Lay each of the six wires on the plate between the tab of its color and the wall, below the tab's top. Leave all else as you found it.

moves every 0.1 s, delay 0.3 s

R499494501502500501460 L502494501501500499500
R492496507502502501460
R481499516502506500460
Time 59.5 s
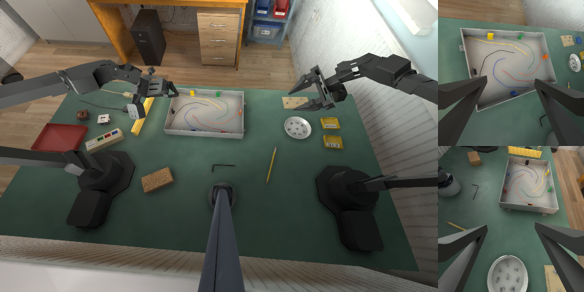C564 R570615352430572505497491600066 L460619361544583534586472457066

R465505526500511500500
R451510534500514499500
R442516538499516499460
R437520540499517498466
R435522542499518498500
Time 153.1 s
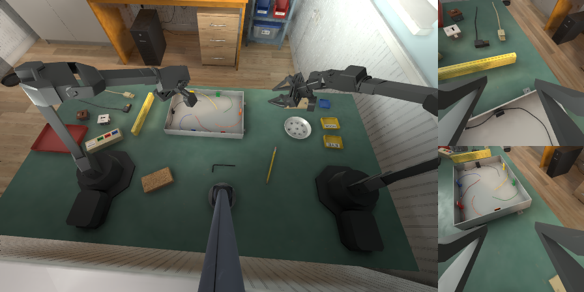C564 R559630373434567532544500590066 L440631385437567541555501584066

hold
hold
L499490501
hold
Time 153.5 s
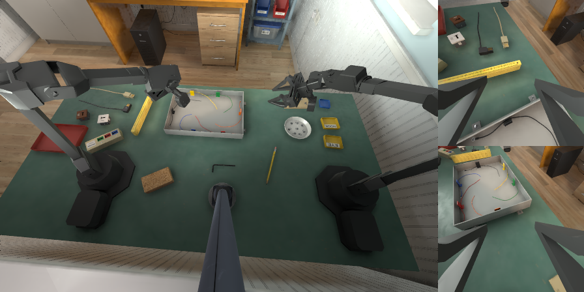C564 R559630373434567532544500590066 L436630384437566541556501583066

hold
hold
hold
hold
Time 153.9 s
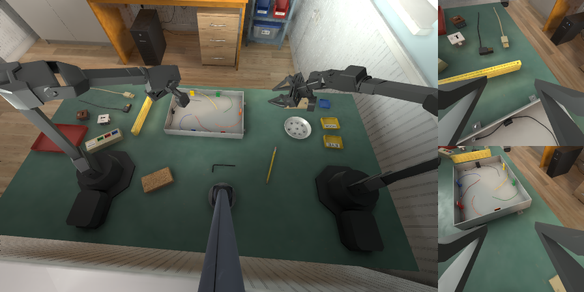C564 R559630373434567532544500590066 L436630384437566541556501583066

hold
hold
hold
hold
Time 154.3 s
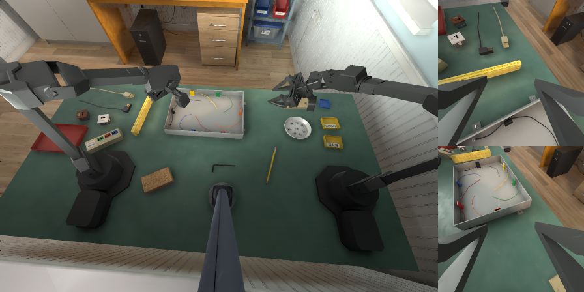C564 R559630373434567532544500590066 L436630384437566541556501583066

done
